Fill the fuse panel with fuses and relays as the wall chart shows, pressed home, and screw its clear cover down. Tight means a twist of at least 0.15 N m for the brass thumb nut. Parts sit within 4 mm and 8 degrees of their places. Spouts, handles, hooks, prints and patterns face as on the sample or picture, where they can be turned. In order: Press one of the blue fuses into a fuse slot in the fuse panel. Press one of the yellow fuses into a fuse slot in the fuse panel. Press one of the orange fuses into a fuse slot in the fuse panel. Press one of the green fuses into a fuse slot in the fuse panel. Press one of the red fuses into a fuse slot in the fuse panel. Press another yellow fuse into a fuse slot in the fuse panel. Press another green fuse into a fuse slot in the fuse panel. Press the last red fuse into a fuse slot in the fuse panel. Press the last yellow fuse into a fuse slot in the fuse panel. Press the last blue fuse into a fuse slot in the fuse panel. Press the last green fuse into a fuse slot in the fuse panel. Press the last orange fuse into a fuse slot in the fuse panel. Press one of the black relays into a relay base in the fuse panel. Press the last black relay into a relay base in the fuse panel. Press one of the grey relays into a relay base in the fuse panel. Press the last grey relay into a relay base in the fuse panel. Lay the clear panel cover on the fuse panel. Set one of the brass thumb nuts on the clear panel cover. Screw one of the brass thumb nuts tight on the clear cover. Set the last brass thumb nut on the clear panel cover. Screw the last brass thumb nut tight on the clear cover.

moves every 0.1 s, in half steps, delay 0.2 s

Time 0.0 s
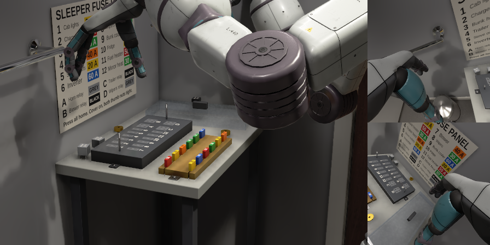C518 R519589703499600500400499499119t521486652i530630654m506630655e600620662 L458578572500600500600500501119t521513652i530370654m506370654e531557472

hold
B499502500
B497506500
B493512500
B490518500
B486524500
B484529500
B482533500
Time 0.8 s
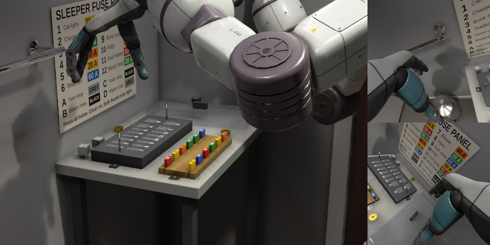C518 R521589699499600500400499499119t521486652i530630654m506630655e603620658 L460578569500600500600500502119t521513652i530370654m506370654e533557468

B480536500
B479538500
B479539500
B479538500
B480536500
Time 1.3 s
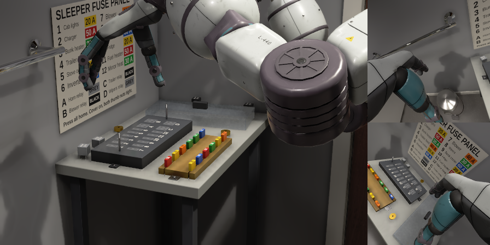C518 R532589680499600500400499499119t521486652i530630654m506630655e615620637 L471578549500600500600500502119t521513652i530370654m506370654e545557447

B481533501
B483530501
B486526500
B489521500
B492515500
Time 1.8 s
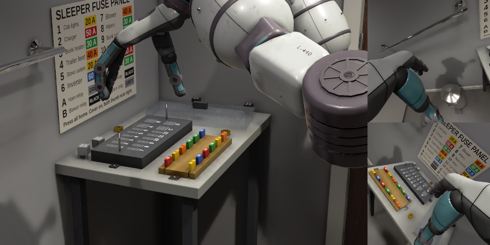C518 R541589664499600500400499499119t521486652i530630654m506630655e622620623 L480578533500600500600500502119t521513652i530370654m506370654e553557433

B495508500
hold
hold
hold
hold
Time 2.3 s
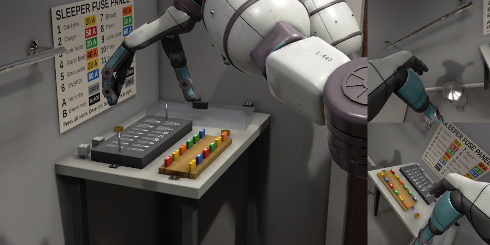C518 R545588657499600500400499499119t521486652i530630654m506630655e626620616 L484578526500600501600500502119t521513652i530370654m506370654e557557427

hold
hold
hold
hold
hold
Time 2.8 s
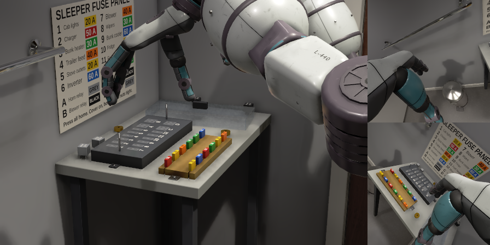C518 R544589658499600500400499499119t521486652i530630654m506630655e626620617 L484578527500600500600500502119t521513652i530370654m506370654e557557427

hold
Ri502500500m501500500
Ri503500500m502500500
Ri503500500m503500500
hold
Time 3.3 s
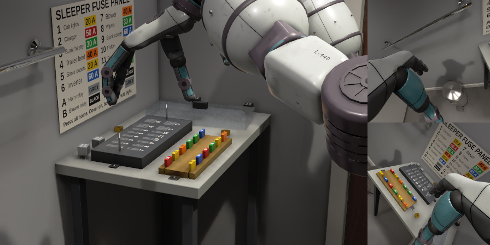C518 R544589658499600500400499499119t521486652i530629654m506630655e626620617 L484578527500600500600500502119t521513652i530370654m506370654e557557427

hold
hold
hold
R497506500500502500500t500501500i500496501m500499500e511500505
R493512500t500504501i500493501m500495500e522502511
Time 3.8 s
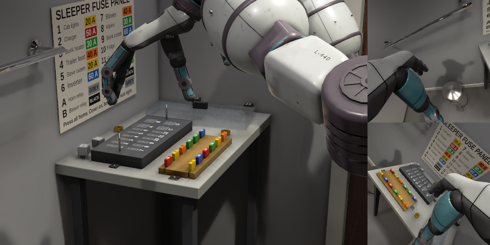C518 R544589658499600500400499499119t521486652i533629654m509630655e626620617 L484578527500600500600500502119t521513652i530370654m506370654e557557427

R488520499500504500500t500507501i500490500m500492500e535502520
R483524500500506500500t500509501i500490500m500490500e543500526
R475528497500510500500t500510500i500490500m500490500e541498525
R467528498499510502500t500511500i500490500m500490500e523500509
R461532496499512502500t500511500i500490500m500489500e503504490
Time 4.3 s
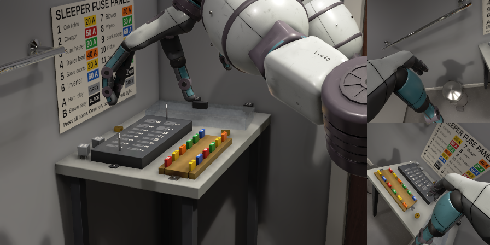C518 R542592658500600500400500502105t522494653i533617655m509622654e632620620 L484578527500600500600500502119t521513652i530370654m506370654e557557427

R452534495499512502500t500511500i500490500m500489500e489506477
R449532496502512501500t500511500i500490500m500489500e483506476
R449532496502512501500t500511500i500490500m500490500
R451536497502514501500t500510500i500489500m500490500
R452538495502514501500t500510500i500489500m500489500
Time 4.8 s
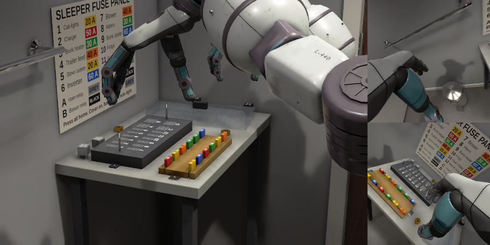C518 R531600657499600499401499512071t522511653i533601655m509604655e633620619 L483577527500600500600500502119t521513652i530370654m506370654e557557427

R455540497502514501500t500509500i500489500m500489500
R458542497500514503500t500509500i500490500m500489500e502502494
R461546496500514503500t500509500i500495500m500489500e516500509
R467550498502512501500t500510500i500496500m500495500e515502503
R471552499502512501500t500503500m500496500
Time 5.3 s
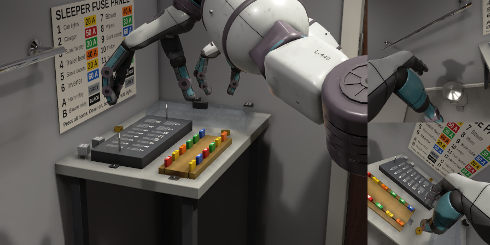C518 R519610656499600500403499523038t522527653i533584655m509587655e629621615 L484578527500600500600500502119t521513652i530370654m506370654e557557427

R477552498500512500500t500504500
R482548497499512502500t500502499i500498499m500497499e515504496
R487542498500510503500t501510497i500494498m500495498e527500517
R493538500502508501500t499500500i501500500m501500500e526500516
R494530501500506500500t500504500i500499500m500499500
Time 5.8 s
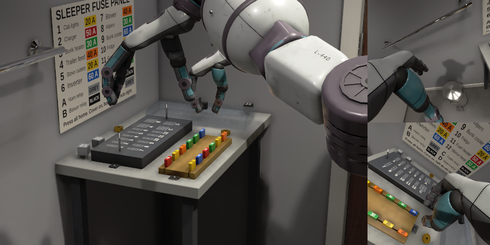C518 R512623655499600499406499535022t522536653i533578654m509579654e633622615 L483578527500600500600500502119t521513652i530370654m506370654e557557427

R496520499500504500500t500508498i499497499m500497499
R497516498500504500500t500498501i500502501m500502501
R498510499m500503501
hold
Ri500501500
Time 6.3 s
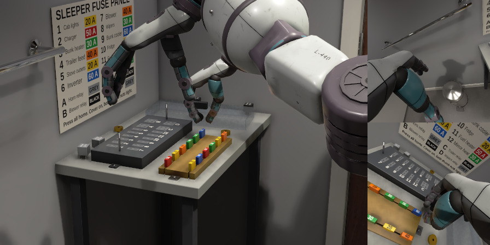C518 R511629655499600500408499539012t522543652i533576654m509576653e634622614 L484578527500600500600500502119t521513652i530370654m506370654e557557427

hold
hold
R497506488
R492514477502500501500
R491520474e509504491
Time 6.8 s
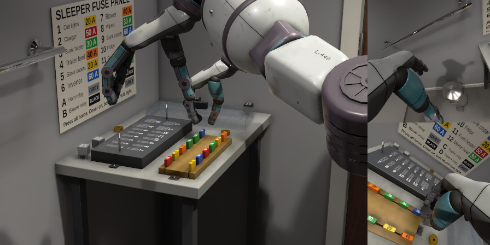C518 R511630655499600500408499539022t522537653i533579655m509579654e634622614 L484578527500600500600500502119t521513652i530370654m506370654e557557427

R494522481t500503500i500498500m500498500e515500503
R497524490i500499500m500499500e514500508
R498522496t501511497i500495498m500496498
R501516498t500501500i500499500m500499500
Rt500505498i500497499m500497499
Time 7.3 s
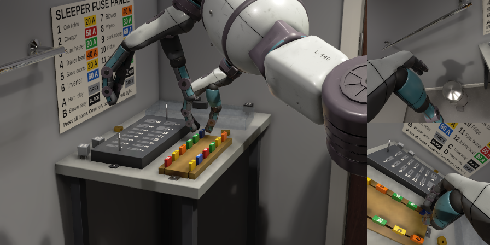C518 R509634651498600501408498539019t522539653i533578655m509578654e636623613 L483577527500600500600500502119t521513652i530370654m506370654e557557427

R500498500t500509497i499495499m500495498
Rt499498501i500499501m500499501
Rt499493502i500502501m500498501
Rt500502500i500500499m500499500
Rt502516495i499492497m499493497
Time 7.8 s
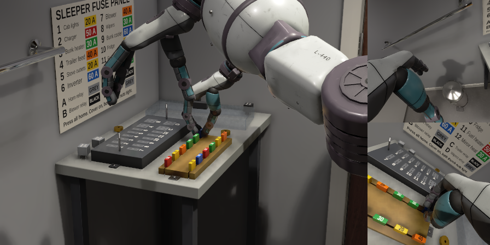C518 R509636650498600500408498539009t521545652i533574654m509574654e637623613 L484578527500600500600500502119t521513652i530370654m506370654e557557427

Rt500499501i500500501m500500501
Rt500498501i500503501m500501501
Rt501508497i500498499m500496498
Rt502521493i499491497m499490496
Rt502522492i499490497m499489496
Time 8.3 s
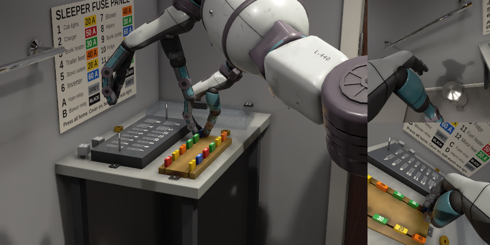C518 R509636651498600500408498539008t521545653i533574654m509573654e637623613 L484578527500600500600500502119t521513652i530370654m506370654e557557427

Rm499489495
Ri498491497
hold
hold
R500482500
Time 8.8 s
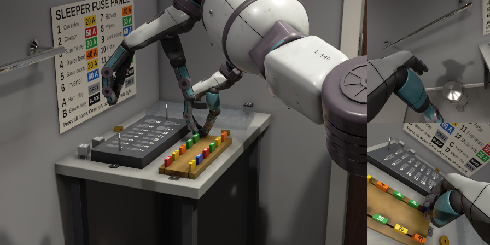C518 R509636651498600500408498539003t522549652i533572654m508571654e637623613 L484578527500600500600500502119t521513652i530370654m506370654e557557427

R498466499500496500500
R498458496502484501500
R500464493502468501500
R495470494500460503500
R486474495498458503500
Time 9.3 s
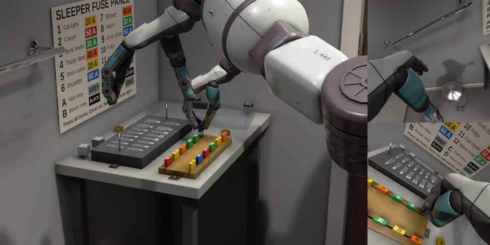C518 R509631650498600501406498535003t522549652i532572654m508571653e636622615 L483578527500600500600500502119t521513652i530370654m506370654e557557427

R477478498498458503500
R472482502499458502500
R469486502500458503500
R466490503498460503500
R465492504498460503500e464474540
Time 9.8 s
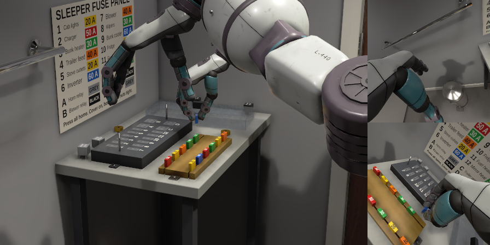C518 R505624649496600501400496500003t522549652i532572654m508571653e634617629 L484578527500600500600500502119t521513652i530370654m506370654e557557427

R465492504498458503500e460472538
R465496504498458503500e459470537
R465496507498458503500e457468536
R465496507498460503500
R465498507499460502500
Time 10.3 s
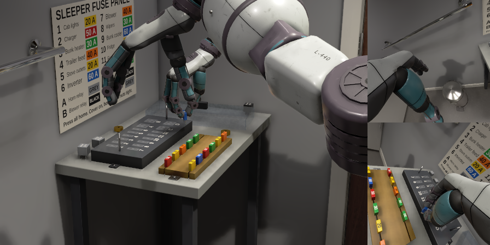C518 R496622650494600499407494465003t522549652i532572654m508571653e626610640 L484578527500600500600500502119t521513652i530370654m506370654e557557427

R465498507499460502500
R465498507498458503500
R465500507496458502500
R465500507497460500500
R464500509497460500500
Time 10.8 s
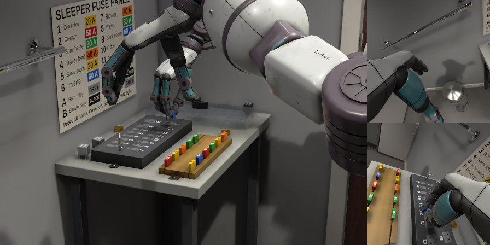C518 R487622651492600495425491434003t522549652i532572654m508571653e613601648 L484578527500600500600500502119t521513652i530370654m506370654e557557427

R463502508499460502500
R459502510499462502500
R450504511499468502500
R434506517499480502500
R424514520
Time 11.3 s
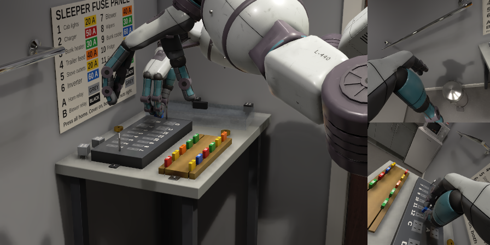C518 R478622653494599491453489412003t522549652i532572654m508571653e595589651 L484578527500600500600500502119t521513652i530370654m506370654e557557427

R442522515
R470528508
R492520504
hold
hold
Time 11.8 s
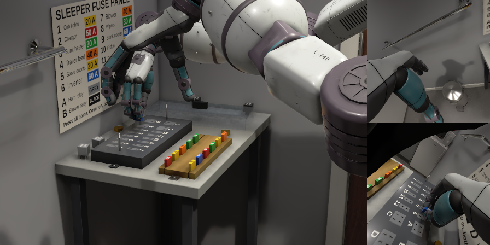C518 R464626656494599490461488408003t522549652i532572654m508571653e576575647 L483578527500600500600500502119t521513652i530370654m506370654e557557427

hold
hold
hold
R500506500498492499500
R500510500498486499500
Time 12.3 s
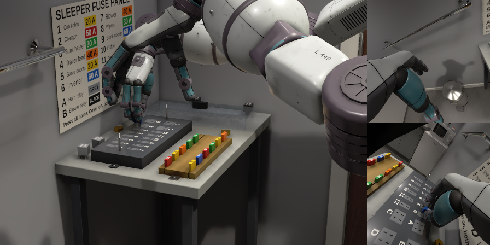C518 R464627657494599490461489409003t522549652i532572654m508571653e576575647 L484578527500600500600500502119t521513652i530370654m506370654e557557427

R498508499
R498510499498496499500
R500512500t501520492i499490496
R500514500
R501512498
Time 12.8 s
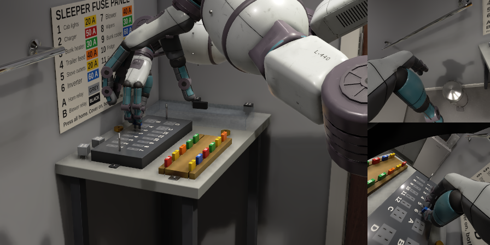C518 R464629656495599489467488406003t522549652i532572654m508571653e573572646 L483578527500600500600500502119t521513652i530370654m506370654e557557427

hold
R500504500
hold
hold
R500512500t502524490i498488496m500488495
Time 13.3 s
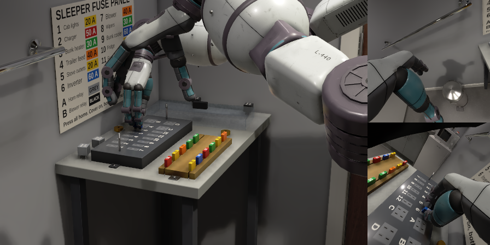C518 R464631656495599488467488406003t521549652i533572653m508571653e572571646 L484578527500600500600500502119t521513652i530370654m506370654e557557427

R498520499t502526489i498487495m500487494
R500526497m499487494
R500526497
hold
Rt504527489
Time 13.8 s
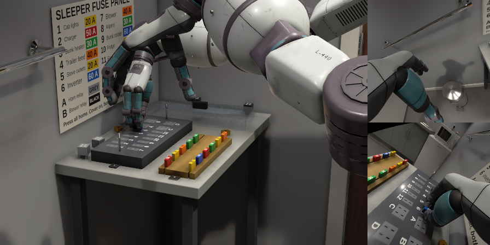C518 R464632656495599488467487406002t522549652i533572653m509571653e572571646 L484578527500600500600500502119t521513652i530370654m506370654e557557427

hold
hold
R500522497
R500518497t503525489i499489496
R498508499t503524490m499488495
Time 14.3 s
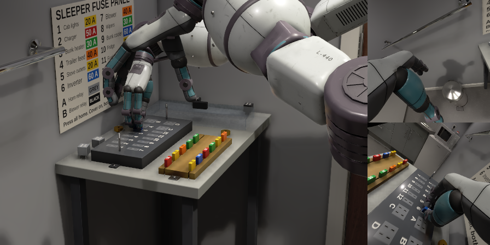C518 R464632656495599488467487406002t522549652i533572653m508571653e571571646 L484578527500600500600500502119t521513652i530370654m506370654e557557427

R498504499t501512496i499495499m500494498
R500504497500500500500t500501500i499500500m500499500
R500504497t500499500m500500499
Ri500501500m500501500
R500504500
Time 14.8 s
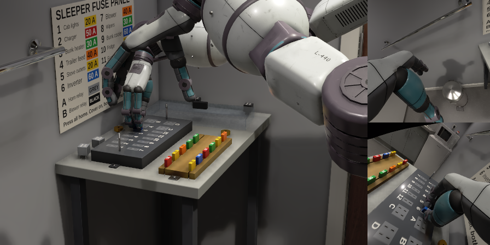C518 R464632656495599489467488406004t522548652i533573654m509571654e572572646 L484578527500600500600500502119t521513652i530370654m506370654e557557427

Rt500500499i500501500m500501500
Rt500499500i500502500m500502500
Rt500499500
R500492500i500501500
R501476498i500499500
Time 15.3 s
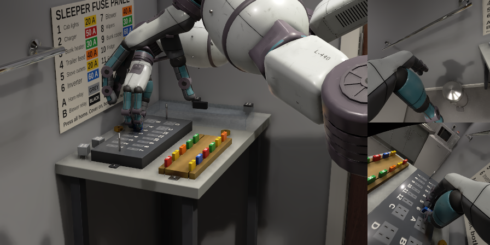C518 R464632656495599489467488406008t522546652i533575654m509573654e572572646 L484577527500600500600500502119t521513652i530370654m506370654e557557427

R508466499500508500500t500497500i500501500m500503500
R523466492501520498500t500493500i501503500m500504500
R540474489501532498500t500493501
R547482487501538498500i501502501m500502501
R552488486501540498500
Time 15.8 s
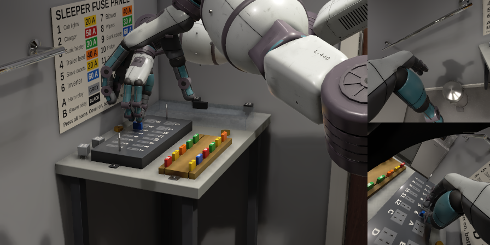C518 R466626656495599489462488408014t521542652i533577654m509577654e578576648 L483578527500600500600500502119t521513652i530370654m506370654e557557427

R552492483501540498500t500499500
R552494483501540498500t500499500m500501500e589562492
R550496484501540498500
R550498484501540498500
R552500483501540498500
